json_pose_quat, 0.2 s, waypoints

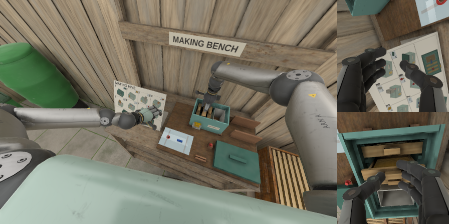R 654 -144 181, 1 -2 -100, 99 -16 1, 29, tips 0 -23 145, 23 15 146, 0 23 147, -23 17 146. L 496 174 225, 67 -31 -67, -49 49 -72, 25, tips 0 22 145, 23 -21 147, 0 -21 147, -23 -21 147. Base. Head 12 54. Camera 128 16 804, 57 12 -81, 20 -98 0
{"right": {"position": [0.654, -0.144, 0.181], "rotation": [0.011, 0.761, 0.649, -0.006], "gripper": 0.029, "thumb": [0.000, -0.023, 0.145], "index": [0.023, 0.015, 0.146], "middle": [0.000, 0.023, 0.147], "ring": [-0.023, 0.017, 0.146]}, "left": {"position": [0.496, 0.174, 0.225], "rotation": [0.255, -0.396, 0.825, -0.313], "gripper": 0.025, "thumb": [0.000, 0.022, 0.145], "index": [0.023, -0.021, 0.147], "middle": [0.000, -0.021, 0.147], "ring": [-0.023, -0.021, 0.147]}, "base": [0.000, 0.000, 0.000], "head": [0.202, 0.946]}

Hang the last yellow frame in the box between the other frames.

{"right": {"position": [0.654, -0.144, 0.180], "rotation": [0.011, 0.761, 0.649, -0.005], "gripper": 0.014, "thumb": [0.000, -0.021, 0.144], "index": [0.023, 0.016, 0.146], "middle": [0.000, 0.020, 0.146]}, "left": {"position": [0.496, 0.173, 0.225], "gripper": 0.026}}
